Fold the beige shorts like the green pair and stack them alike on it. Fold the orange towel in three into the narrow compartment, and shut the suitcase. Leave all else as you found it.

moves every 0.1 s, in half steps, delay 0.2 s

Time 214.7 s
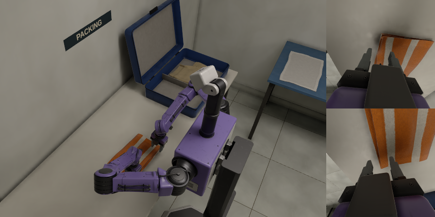C544 R511869539493600505417491555050e567787596 L476870489493600505419491558050e457770419

hold
hold
R501532498 L498532499
R501560498502500501500 L499560497
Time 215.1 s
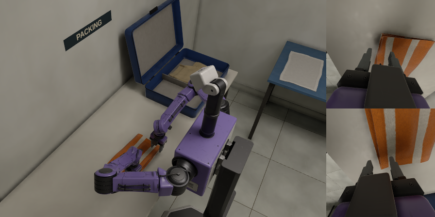C544 R511869539493600504417492555050e567787596 L476870489493600505419491559050e457770419

R503566499 L499564497
R500544500 L498542499500502500500
R500524500 L500524500
R501516498 L503516499
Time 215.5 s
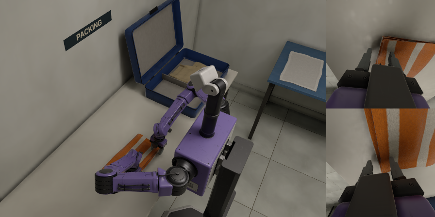C544 R511877539493600505417491555050e566790595 L476877489493600505419491559050e457774421

R500512500 L502512501500500500500
L500508500
hold
hold
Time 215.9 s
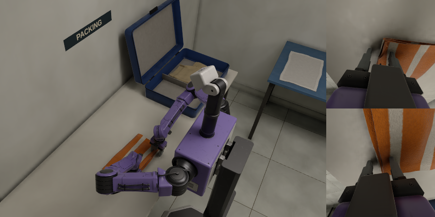C544 R511880539492600505417491555050e565791594 L476880489492600505420491559051e457776422

hold
R499506502498500499495 L497504501499500497494
R496506503498500499489 L496504503499500497489
R496506505e503506499 L495506502
R494506504499500497494e501508498 L494506504498500499494
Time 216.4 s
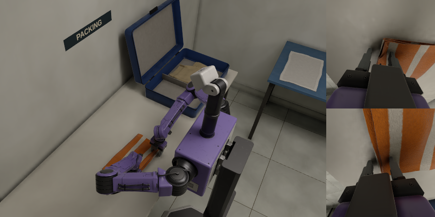C544 R511880539492599505417490555039e566791594 L475880489492600506420490559039e457776422

R493506506 L491506505
R493506506499500497495 L491506505498500499495
R490506507 L490506507
R490506507500500500494 L491506505499500497494
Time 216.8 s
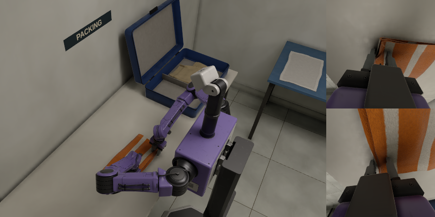C544 R510880540492600505417490555033e566792594 L475880489492600505420491559033e457776422

R490506507 L491506505
R492506507500500500494 L491506505499500497495
R492506507499500497500 L490506507
R490508507499500497492 L491506505500500500493
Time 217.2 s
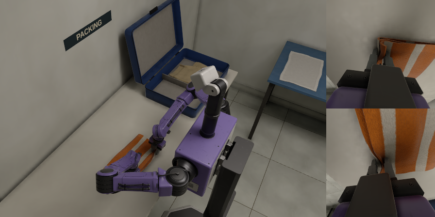C544 R509880540491599505417490554019e565791594 L474880490493600505420491559018e457776423

R490508507 L491506505
R490508507500500500495 L491508505500500500495
R492508507 L490508507
R491508509501500498495 L490508507498500499495
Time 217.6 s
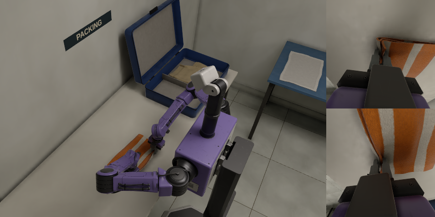C544 R508880541492600505417491554013e565791594 L473880491493600506420491559013e457776423

R492508507501500498495 L491508505498500499495
hold
hold
hold
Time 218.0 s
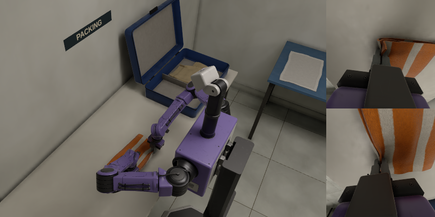C544 R507879542492600505417491554009e564791594 L472880492493600505420491559008e457776424

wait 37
R495498506498502499500 L493494501500498500500
R495486506498504499500 L492482503500496500500
R492474507498506499500 L489470504500494500500
R493468506 L491464505498494499500
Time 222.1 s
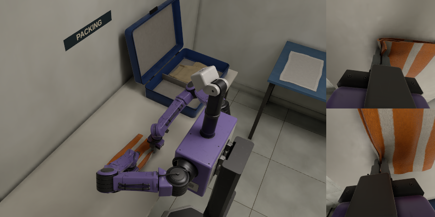C544 R507879542492600505417491555008e565790594 L472879492493600506420491559007e457775423

R490452507501504498500e503478508 L491450505
R489438510e505474509 L488438507
R486430511e505470509 L485430508
R483428512500500500500e503466508 L482428511
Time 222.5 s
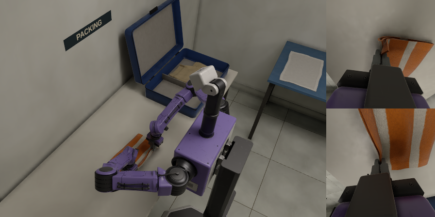C544 R505872543493600505418492557007e565787596 L470872493493600505418492557007e457770422

R482428511e503466508 L482428511
R482428511 L482428511
R479426512 L481426513
R475424515 L477424516
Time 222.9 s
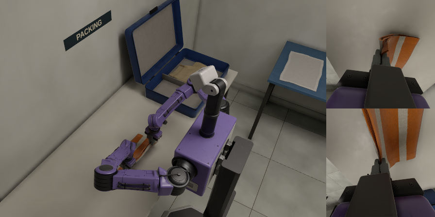C544 R503862545493600505418492557007e566782597 L467861494493600505418492557007e457765420

R472424518 L474424519
R473424520e497468501 L471424520
R471424520 L471424520e505472494
R474426517 L472428518
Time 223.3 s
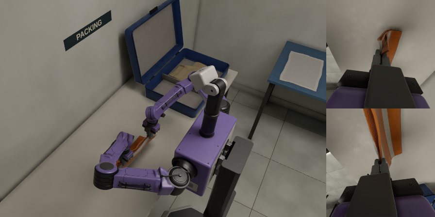C544 R499848547493600505418492557007e565775598 L464848497493600505418492557007e458758419

R482448511 L482448511
hold
R497494501 L499494502
hold
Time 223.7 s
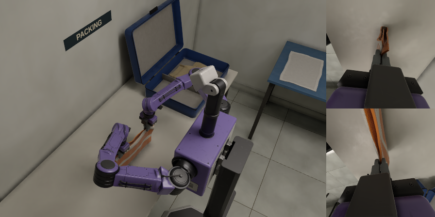C544 R494836551493600505418492557007e565770598 L459836500493600505418492557007e459754418

hold
hold
hold
L501500498
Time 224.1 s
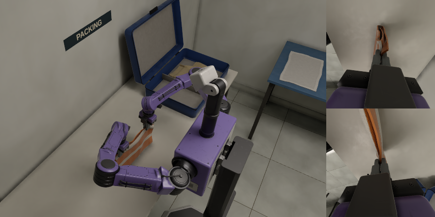C544 R494835551493600505418492557007e565770597 L459835500493600505418492557007e459753418

L501502498
hold
hold
hold
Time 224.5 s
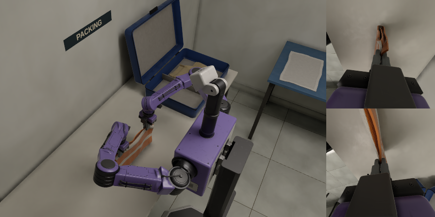C544 R494835551493600505418492557007e565770597 L459835500493600505418492557007e459753418

hold
hold
hold
hold
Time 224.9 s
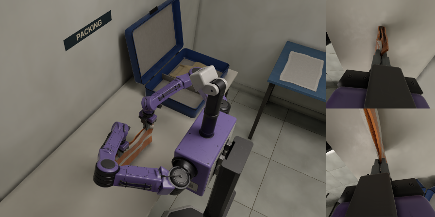C544 R494835551493600505418492557007e565770597 L459835500493600504418492557007e459753418

hold
hold
hold
hold
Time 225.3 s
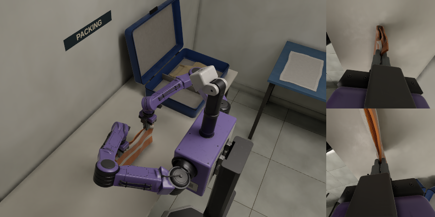C544 R494835551493600505418492557007e565770597 L459835500493600505418492557007e459753418

hold
hold
hold
hold
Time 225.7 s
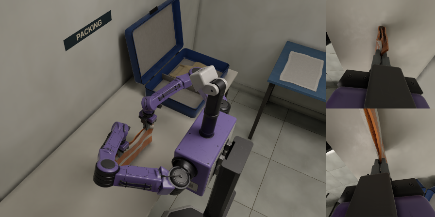C544 R494835551493600505418492557007e565770597 L459835500493600505418492557007e459753418

hold
hold
hold
hold
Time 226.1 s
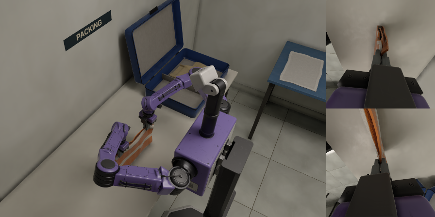C544 R494835551493600505418492557007e565770597 L459835500493600505418492557007e459753418

hold
hold
R499470497501506503500 L492470503501504503500
R495442496501510503500 L483442508503508504500
R492422494503512504500 L473420510505510504500
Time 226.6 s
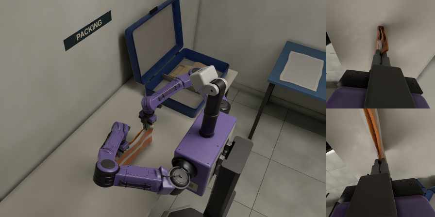C544 R494835551493600505419492557007e565769597 L459835500493600504418492557007e459753418

R491422491503512504500e490464493 L469422510503512504500
R491428476503520504500 L458426505503520504500
R492432461503528504500 L448432502503528504500
R493434448503534504500 L441434499505534504500
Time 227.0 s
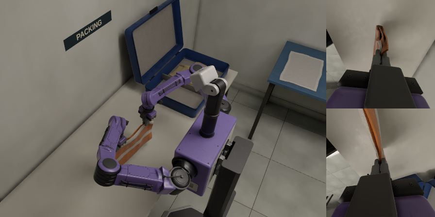C544 R493823550492599507423489562007e564764597 L454823502492599507422489562007e460749417

R493436444505536504500 L440436496505536504500
R496444438505538504500 L445444499505538504500
R497454435505540504500e456444457 L449452500505540504500
R498462433505540503500 L454460505505540504500
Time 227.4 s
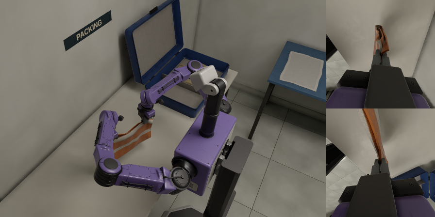C544 R491811540491599511439485578007e557752592 L443811502491599511438486577007e462744414

R498466433504540502500 L453464507505540504500
R499468436504540502500 L458468509503540504500
R498472437501540503500 L465474513502540501500
R498476442499540502500e471460449 L471476515502540501500
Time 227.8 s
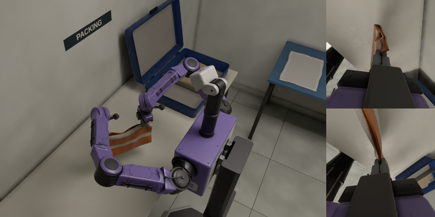C544 R491805530493598516456483588007e551744585 L436805503492599515455483588007e463744413

R497480446499536502500e472468452 L474480517502538501500
R498486462498526499500 L481486513499526502500
hold
L499498502500504500500
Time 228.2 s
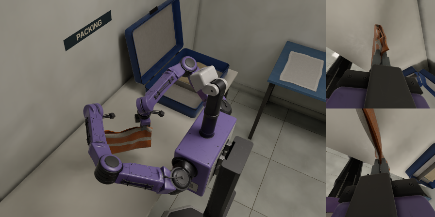C544 R490801519496598518479482596007e544735574 L431801505496598518478482596007e462743417

hold
R502498501499500502500 L502498501
hold
hold
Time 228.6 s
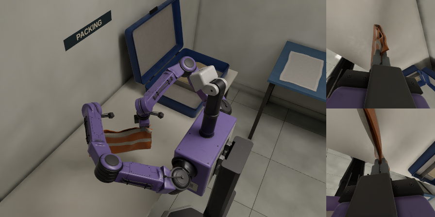C544 R490801518497598517480483596007e544735574 L430800506496598518480482596007e462743417

hold
hold
hold
hold
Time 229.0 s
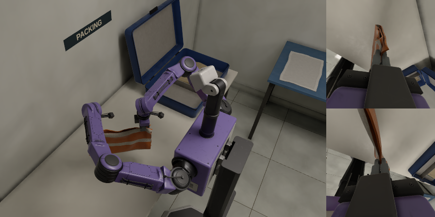C544 R490800518496598517480483596007e544735574 L430800506496598518480482596007e462743417

hold
R500500500
hold
hold
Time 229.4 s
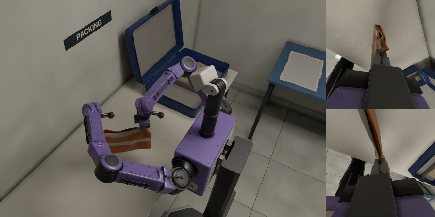C544 R490800518496598517480483596007e544735574 L430800506496598518480482596007e462743417

hold
hold
hold
hold
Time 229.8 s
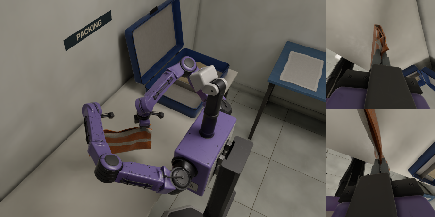C544 R490801518496598517480483596007e544735574 L430800506496598518480482596007e462743417

hold
hold
hold
hold
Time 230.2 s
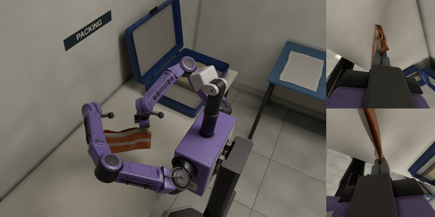C544 R490801518496598517480483596007e544735574 L430800506496598518480482596007e462743417

hold
hold
hold
hold
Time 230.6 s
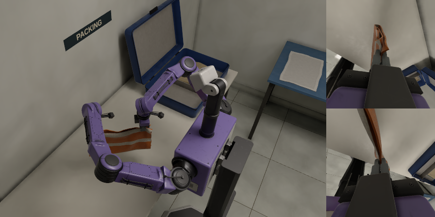C544 R490801518496598517480483596007e544735574 L430800506496598518480482596007e462743417

hold
hold
hold
hold
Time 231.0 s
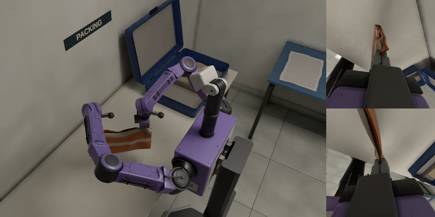C544 R490801518496598517480483596007e544735574 L430800506496598518480482596007e462743417

hold
B500500498
B500500493
B500500485
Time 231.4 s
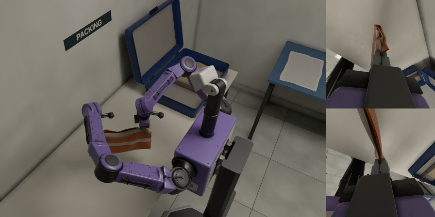C544 R490801518496598517480483596007e544735574 L430800506496598518480482596007e462743417

B500500476
L503500504 B500500469
R503500504 B500500462
R503500504500502500500 B500500456
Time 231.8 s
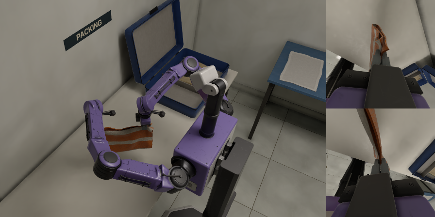C544 R493801523497598517486483597007e551735576 L433800514497598518485482597007e460743424

B500500449
L501498503 B500500443
B500500437
B500500432
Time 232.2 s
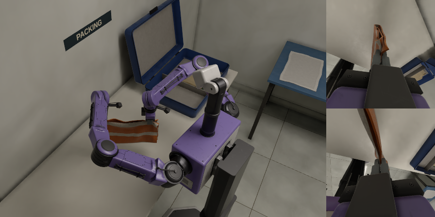C544 R502801534500598517500483598007e566735578 L441800533500598518499482598007e455743440

B500500427
R502498501 B500500423
B500500419
B500500415
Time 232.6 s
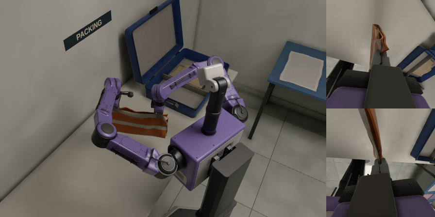C544 R517801547503598517519483597007e588735578 L457800559504598518518482597007e452743465

L502500501500502500500 B500500412
B500500411
B500500410
B500500408
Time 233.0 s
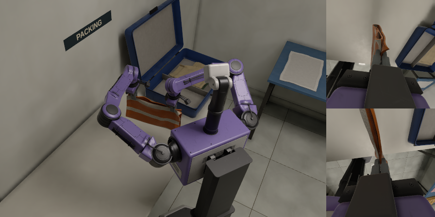C544 R535801558507598516539483590007e608735574 L478800582507598517538482591007e454743487

L501498498 B500500407
B500500408
B500500410
B500500412
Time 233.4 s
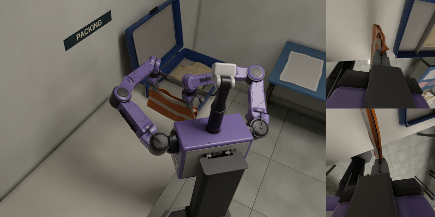C544 R559801565511598514561483577007e634735562 L511801603511598514560482578007e463743518

B500500414
B500500416
B500500420
B500500424
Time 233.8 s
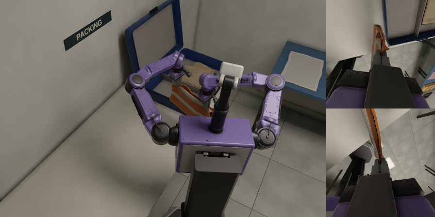C544 R584801566514598511578483560007e655735545 L546800614514598511577482561007e479743544

B500500429
B500500434
L496498498 B500500440
B500500446
